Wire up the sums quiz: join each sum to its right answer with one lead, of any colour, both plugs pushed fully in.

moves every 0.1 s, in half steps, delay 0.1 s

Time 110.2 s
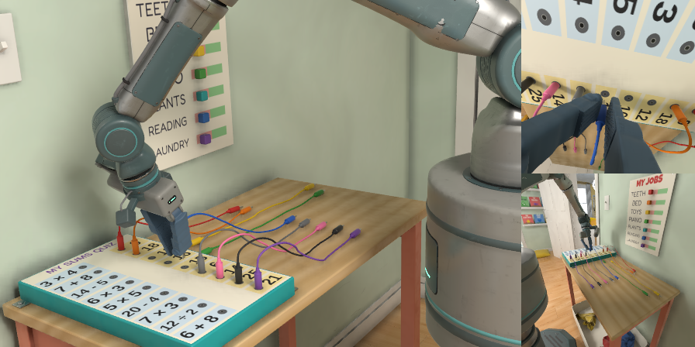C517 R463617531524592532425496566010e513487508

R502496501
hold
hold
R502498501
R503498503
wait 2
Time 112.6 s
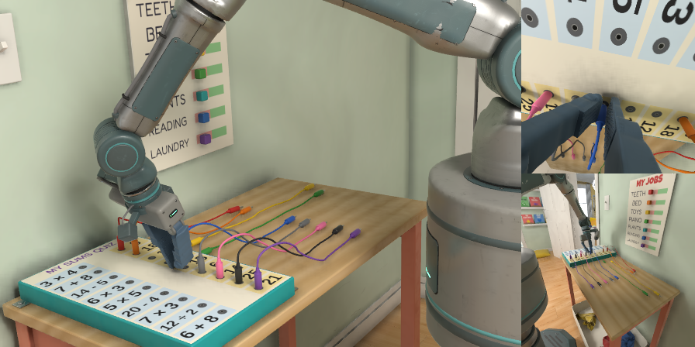C517 R463623532525592531425498566010e511492508

hold
hold
R505496503
R514490515503500495500
R524484527505500488500
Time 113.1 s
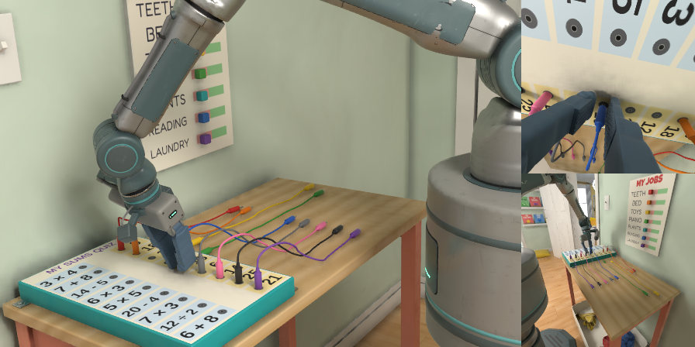C517 R463623532525592531425498566018e511492508

R521484525
R514490515503500495500
hold
hold
hold
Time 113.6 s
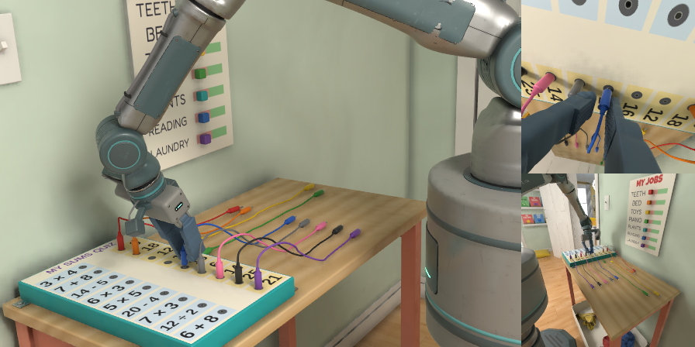C517 R467621536530589534425500566018e511492510

R502498501500500500482
hold
hold
hold
hold
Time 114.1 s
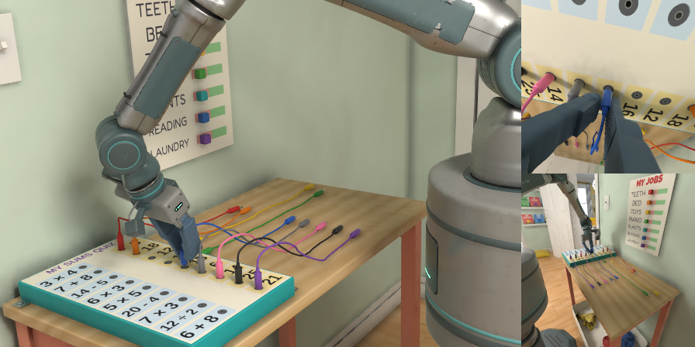C517 R467621536530589534425500566011e511492510

hold
R502502499
R502510499
R502518499
R502524499
R502524499
R502518499
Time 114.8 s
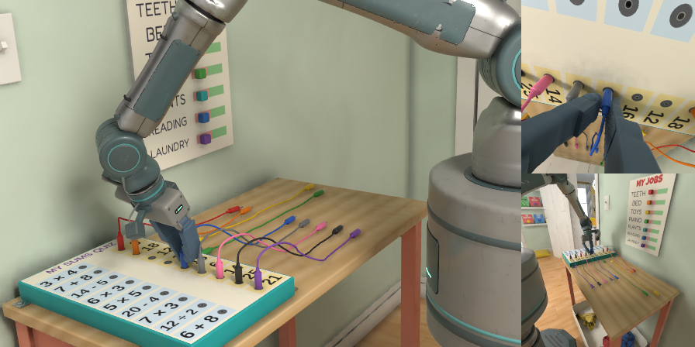C517 R467622536531589534425500566011e510493510

hold
hold
R502512499
R502506499501502502510
R502504499501502502507
hold
